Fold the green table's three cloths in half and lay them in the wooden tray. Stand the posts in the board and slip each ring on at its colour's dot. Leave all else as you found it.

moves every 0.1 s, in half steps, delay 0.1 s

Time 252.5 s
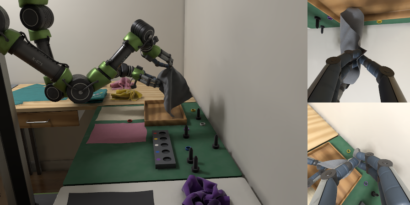C519 R516561555572561534566457438000t500492645i512503647m488504646e423571500 L502587571587536467535500594000t500505646i512497647m488497647e368597586

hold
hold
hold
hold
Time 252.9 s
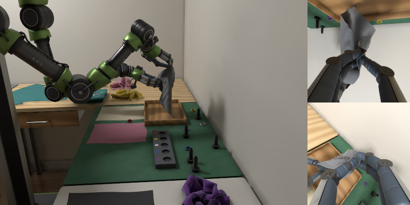C519 R516561555572561534566457438000t500492645i512503647m488504646e423571500 L502587571587536467535500594000t500505646i512497647m488497647e368597586

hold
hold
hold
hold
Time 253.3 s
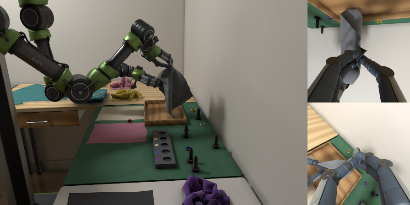C519 R516561555572561534566457438000t500492645i512503647m488504646e423571500 L502587571587536467535500594000t500505646i512497647m488497647e368597586

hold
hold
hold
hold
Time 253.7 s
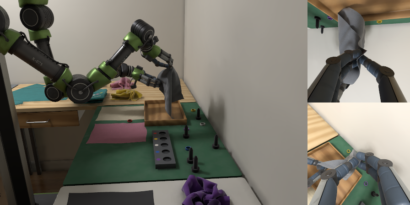C519 R516561555572561534566457438000t500492645i512503647m488504646e423571500 L502587571587536467535500594000t500505646i512497647m488497647e368597586

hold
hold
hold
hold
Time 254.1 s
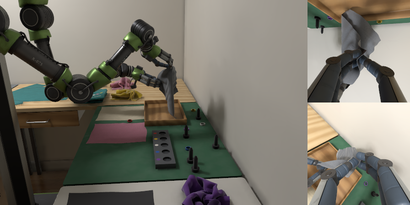C519 R516561555572561534566457438000t500492645i512503647m488504646e423571500 L502587571587536467535500594000t500505646i512497647m488497647e368597586

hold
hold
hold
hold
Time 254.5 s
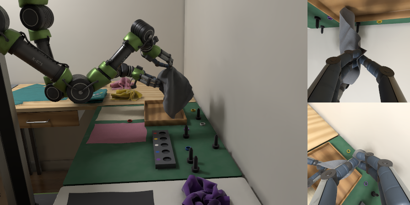C519 R516561555572561534566457438000t500492645i512503647m488504646e423571500 L502587571587536467535500594000t500505646i512497647m488497647e368597586

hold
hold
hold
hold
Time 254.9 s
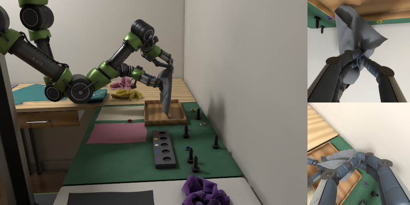C519 R516561555572561534566457438000t500492645i512503647m488504646e423571500 L502587571587536467535500594000t500505646i512497647m488497647e368597586

L500498500
R498498498503502504500 L500496502502502502500
R498498498505506507500 L501494504503506504500
R498498498507510509500 L501492506503508506500
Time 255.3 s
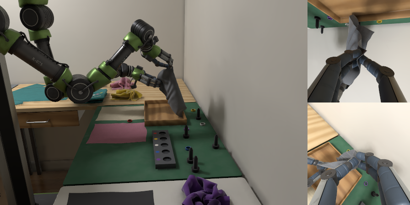C519 R516561555571561534566458438000t500492645i512503647m488504646e423571500 L503587571587536467535500594000t500505646i512497647m488497647e368597586

R500498498510514513500 L503492508503512508500
R499496496513518516500 L503490510503514510500
R499496496515522520500 L504488512505518509500
R497498494517526522500 L506486513506520511500
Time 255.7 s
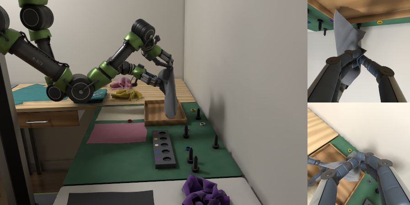C519 R516561555570564533564466431000t500492645i512503647m488504646e423570500 L503586572584540463540500591000t500505646i512497647m488497647e370597586

R497498494518526524500 L506486515506522511500
R497498494518528524500 L506486515506522511500
R499496494518528524500 L506486515508520511500
R499496496516528524500 L506486513508520511500
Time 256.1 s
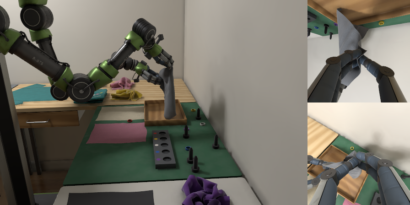C519 R516561554565570529556481420000t500492645i512503647m488504646e424570500 L504584574576547455551500586000t500505646i512497647m488497647e375596587

R499496496515528522500 L506486515508520513500
R499496496515530522500 L506486513508522513500
R499498494515530522500 L506486515510522511500
R499498494515532522500 L506484513510522511500
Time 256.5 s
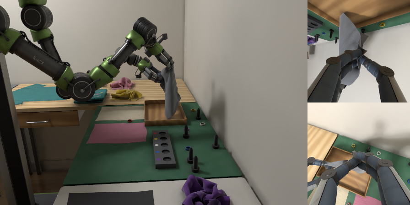C519 R516561553560576525544495410000t500492645i512503647m488504646e425569500 L505582577567554449560500580000t500505646i512497647m488497647e382594588

R499498494515532520500 L506486515510522511500
R499496494513532520500 L506486513510522511500
R499496496513532520500 L506486513509520509500
R499496496513532520500 L506486513511520508500
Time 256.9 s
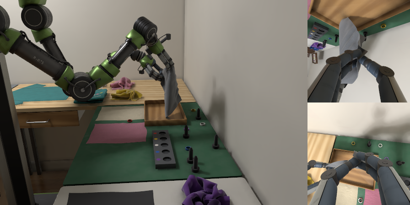C519 R516561552555581522527507404000t500492645i512503647m488504646e425569500 L507580579557560444570500572000t500505646i512497647m488497647e389592591

R497498496513532520500 L508484513512520510500
R497498494511532521500 L508482513514522510500
R499498494509534519500 L508482511516522512500
R499498496509534519500 L507480509518522513500
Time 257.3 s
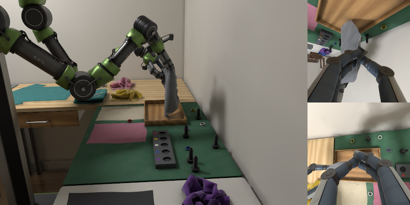C519 R516561552548586518508516402000t500492645i512503647m488504646e426568501 L508579581547567442578500563000t500505646i512497647m488497647e396589593

R500496498507534519500 L507476507520520515500
R498496498507534519500 L509472507522520515500
R498494498505534519500 L509470505524520514500
R500496498505534519500 L509470503527520516500
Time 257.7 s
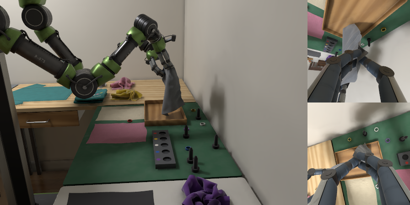C519 R516561551541590513487520403000t500492645i512503647m488504646e427566502 L509576583535576445585500553000t500505646i512498647m488497647e405584594

R500496498503534520500 L508470501529520516500
R499498496503536520500 L510470500531520516500
R499496496503536518500 L510468500530522514500
R498496498503536518500 L508468501530522514500
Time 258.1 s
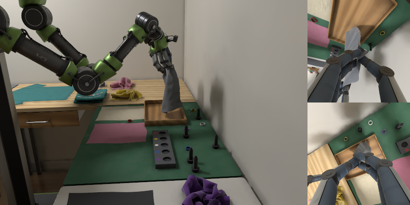C519 R516560551533594508466520408000t500492645i512503647m488504646e428564505 L511571584522586455590500543000t500505646i512498647m488497647e415577594

R498496498503534518500 L509468503530520512500
R500496498503534520500 L508470501532520511500
R500496498503536520500 L508470501532520509500
R499498496501536518500 L508470501532520509500
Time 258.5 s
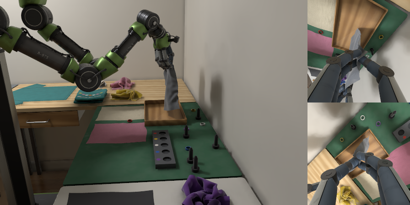C519 R516560551522597504444516418000t500492645i512503647m488504646e430560507 L512566585509595471595500531000t500505646i512498647m488497647e425568591

R500496498500534516500 L508472501531520507500
R500496498500530514500 L508474499529518506500
R498496498502526514500 L506478499525516504500
R498496498502522510500 L504480499519512503500
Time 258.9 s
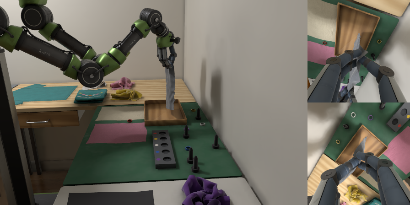C519 R516560550513599501429510431000t500492645i512503647m488504646e432556509 L514562585503599487598500520000t500505646i512498647m488497647e430562588

R498500498501516508500 L502486500514508502500
R498498498501510506500 L500490500510506500500
R498498498501506504500 L498494498506504501500
L498496498
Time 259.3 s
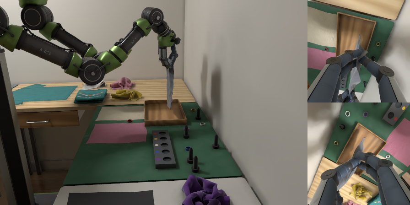C519 R516560550508600501422507437000t500492645i512503647m488504646e433555510 L515560586501600494599500515000t500505646i512498647m488497647e431561587

hold
hold
hold
hold
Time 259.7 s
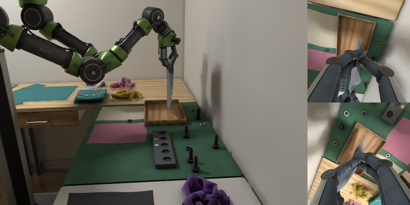C519 R516560550508600501422506438000t500492645i512503647m488504646e433555510 L515560586501600495599500515000t500505646i512498647m488497647e431560587

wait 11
R500500498 L500498500
R504502499 L502498500
R508506501500498500500 L508498501502500498500
R514510502500496500500 L514500502
R519514503498494502500 L519500505504500497500
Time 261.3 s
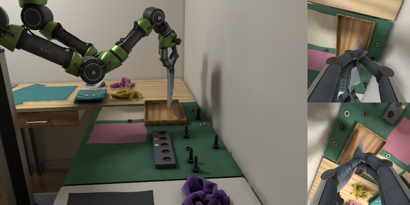C519 R517561551508600501422506438000t500492645i512503647m488504646e433554510 L516560586501600495599500515000t500505646i512498647m488497647e431560587

R521516505 L521500507504500497500
R523518507500494502500 L523500507505500495500
R525518506500494502500 L525500506
R525518506500494502500 L525502504503498495500
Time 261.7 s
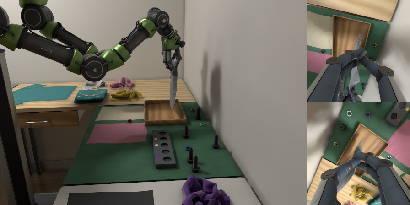C519 R521564552506600500424505435000t500492645i512503647m488504646e435552510 L520561587503600497599498515000t500505646i512498647m488497647e432559587

R523518505500494502500 L523502505503498495500
R521518503 L519504503
R514518502500496500500 L514504502504500497500
R506518501 L506508501
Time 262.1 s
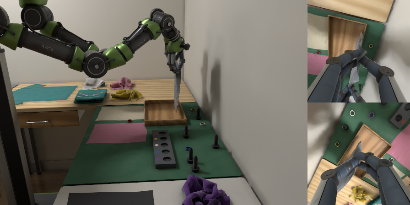C519 R526568553505600500426504433000t500492645i512503647m488504646e437548510 L524561588505600499599496515000t500505646i512498647m488497647e434557587

R498516500 L498512500
R492516499 L490516500
R486516498 L486516498
R481518497 L482516499
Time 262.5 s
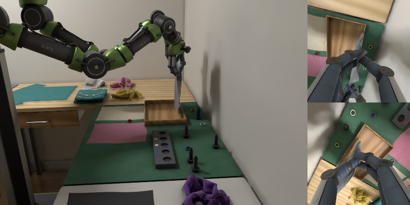C519 R525571553505600500427504432000t500492645i512503647m488504646e436550510 L524564588505600500599495515000t500505646i512498647m488497647e432559586

R477518497 L479518497
R475520498 L475520498
R473522498 L475520498
R473524498 L471524498
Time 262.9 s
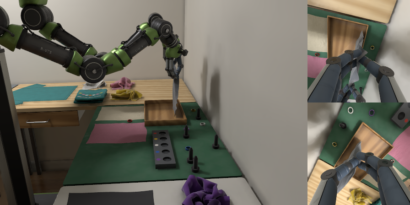C519 R523573553505600500427504432000t500492645i512503647m488504646e434553509 L521567588505600500599495515000t500505646i512498647m488497647e430561586

R469526497 L471524498
R469526497 L469526497
R467528497 L469526497
R469526497 L467528497
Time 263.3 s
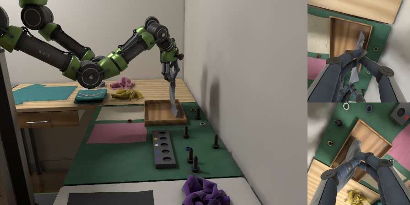C519 R518578553505600500427504432000t500492645i512503647m488504646e431559509 L517571588505600500599495515000t500505646i512498647m488497647e426566586

R467528497 L467528497
R467528497 L467528499
R469528499 L469526499
R469528497 L469526499
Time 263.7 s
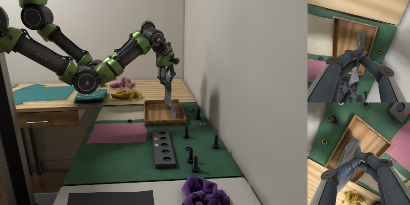C519 R513583552505600500427504432000t500492645i512503647m488504646e427564508 L512576588505600500599495515000t500505646i512498647m488497647e422571586

R469526497 L469528497
R467528497 L469526497
R469526497 L467528497
R469528497 L467526499
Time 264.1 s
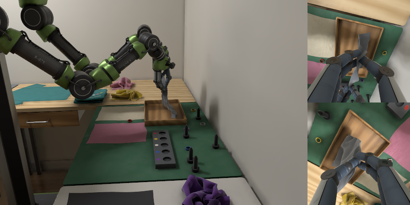C519 R508587552505600500427504432000t500492645i512503647m488504646e422569507 L507581588505600500599495515000t500505646i512498647m488497647e417576586

R469528497 L467528499
R467528499 L469526499
R467528499 L469528499
R469526497 L467528499
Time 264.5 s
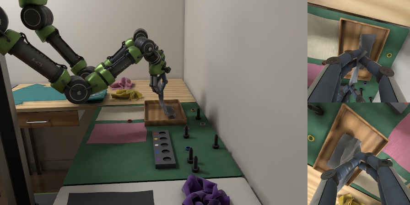C519 R503593552505600500427504432000t500492645i512503647m488504646e417574505 L501586588505600500599495515000t500505646i512498647m488497647e410581586

R469528497 L467526499500502500500
R471524496 L469524499
R473522498 L475520498
R479516497 L480516499
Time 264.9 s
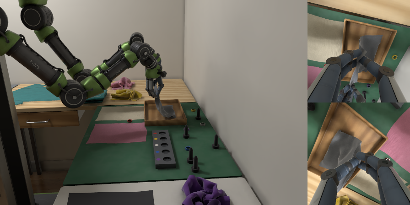C519 R499597552505600500427504432000t500492645i512503647m488504646e413577504 L497590588505600500599495515000t500505646i512498647m488497647e406583586

R486512498 L486512498
hold
hold
hold
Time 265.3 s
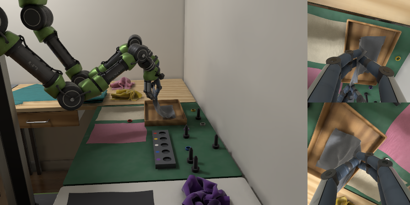C519 R497599552505600500427504432000t500492645i512503647m488504646e411579503 L495592587505600500599495514000t500505646i512498647m488497647e403585586

hold
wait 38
R498496498 L498494498
R498490498 L500490498
R500482498 L502482498502498500500
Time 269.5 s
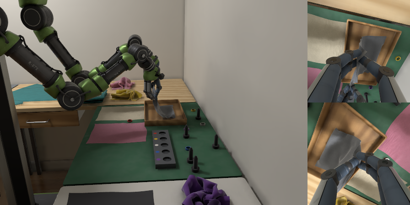C519 R497598552505600500427504432000t500492645i512503647m488504646e411579503 L495592587505600500599495514000t500505646i512498647m488497647e403585586

R502472498 L502476500
R504462497 L504468499500496500500
R505454495 L504460497500494500500
R507446495 L506452497500494500500
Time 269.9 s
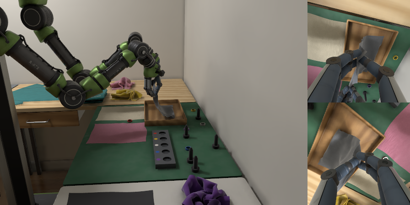C519 R498593551505600500427504432000t500492645i512503647m488504646e413577504 L496587587505600500599495516000t500505646i512498647m488497647e406583586

R507440495 L508446497500494500500
R509434495 L508444497500494500500
R507434495 L508442497500494500500
R507434495 L508442497500494500500
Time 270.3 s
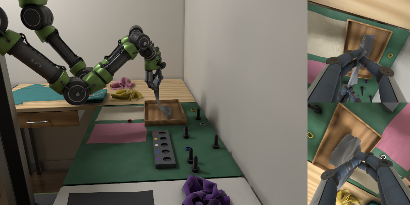C519 R499585551505600500427504432000t500492645i512503647m488504646e416575505 L497580587505600500598495519000t500505646i512498647m488497647e410581586

R505434495500498500500 L506442497500494500500
R501436496500498498500 L502444498500494498500
R495436495499496496500 L496444499499494496500
R489438496499494494500 L488444498499496494500
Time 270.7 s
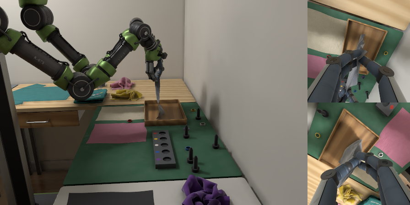C519 R500573550506600500427504431000t500492645i512503647m488504646e421569507 L498570587506600500597494523000t500505646i512498647m488497647e417576585

R481438497499494492500 L481446497501498492500
R473442496499492492500 L473450498501498492500
R467448495498492490500 L467454497500500490500
R459456496500490490500 L459462498500500490500
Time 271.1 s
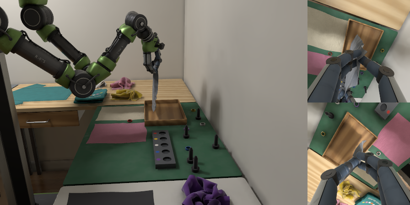C519 R497563550511599500431507428000t500492645i512503647m488504646e422568509 L495561587511599500596490524000t500505646i512498647m488497647e418575584

R455466497500490490500 L453470497500500490500
R449476496500490490500 L447480498500500490500
R445486496498492490500 L443490497500500490500
R443496495499494492500 L443498497501500492500
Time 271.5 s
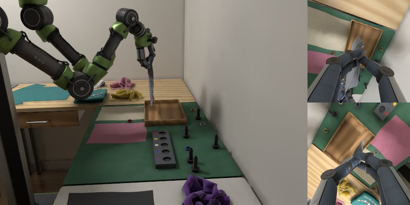C519 R490559550516599501435511425000t500492645i512503647m488504646e420570509 L489558586516599500596484524000t500505646i512498647m488497647e416577584

R445502496499496492500 L445502496501500492500
R451504495499496494500 L451504497
R457504496499496496500 L459506496501500496500
R469504497 L469504497
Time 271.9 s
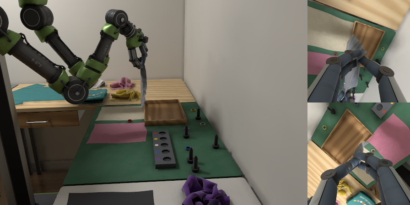C519 R482559549520598501437514423000t500492645i512503647m488504646e414575509 L480558586521598501595480524000t500505646i512498647m488497647e409581584

R479502497500498498500 L479502497
R488502498 L488500500
hold
hold
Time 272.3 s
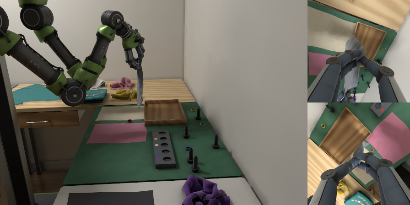C519 R479560549521598501438514423000t500492645i512503647m488504646e412577508 L477559586521598501595479524000t500505646i512498647m488497647e407583584

hold
hold
hold
L498498498500500498500
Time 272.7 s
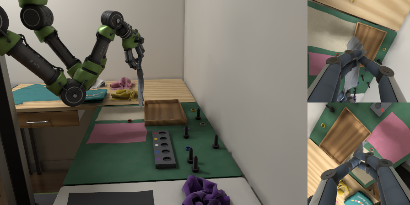C519 R479560549521598501438514423000t500492645i512503647m488504646e412577508 L477559586521598501595479524000t500505646i512498647m488497647e407583584

hold
hold
hold
hold
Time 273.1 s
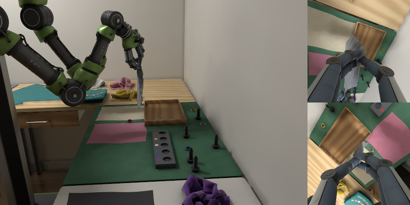C519 R479560549521598501438514423000t500492645i512503647m488504646e412577508 L477559586522598501595478524000t500505646i512498647m488497647e406583584

hold
hold
hold
hold
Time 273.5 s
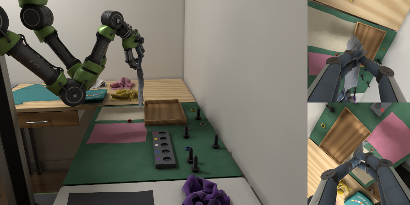C519 R479560549521598501438514423000t500492645i512503647m488504646e412577508 L477559586522598501595478524000t500505646i512498647m488497647e406583584

hold
hold
hold
hold
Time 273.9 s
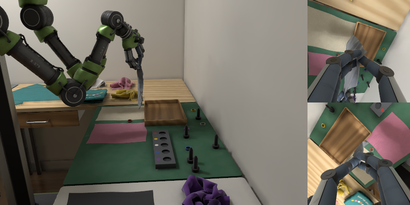C519 R479560549521598501438514423000t500492645i512503647m488504646e412577508 L477559586522598501595478524000t500505646i512498647m488497647e406583584

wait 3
R498502498 L498500498
R496506499 L496504499500500502500
R496514499500502502500 L496508499
R494520499 L494514499501500504500
R496526499501504504500 L496518499501500504500
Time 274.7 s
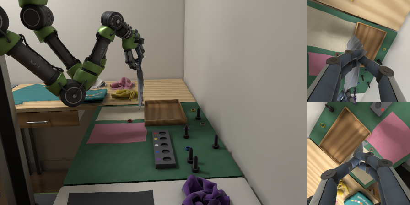C519 R479561549521598501438514423000t500492645i512503647m488504646e411577508 L477559586521598501595479524000t500505646i512498647m488497647e406584584

R496530499501504506500 L496520501501500506500
R502532498501504506500 L502520500
R508530499501504506500 L508520501499500506500
R518524499501506506500 L516520500499498506500
